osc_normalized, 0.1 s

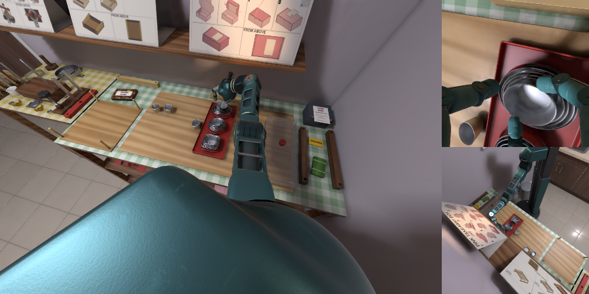R 484 527 86, -11 41 -91, 22 -88 -42, 52, tips 0 -29 150, 32 18 152, -32 19 152. Base. Head 49 59. Camera 75 52 651, 34 39 -85, 75 -66 0

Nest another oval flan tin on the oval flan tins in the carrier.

[0.000, 0.001, 0.006, 0.000, 0.000, 0.000, -0.08, 0.000, -0.033, 0.001, 0.036, 0.023, 0.003, -0.036, 0.023, 0.003, 0.000, 0.000, 0.000, 0.000, 0.000]
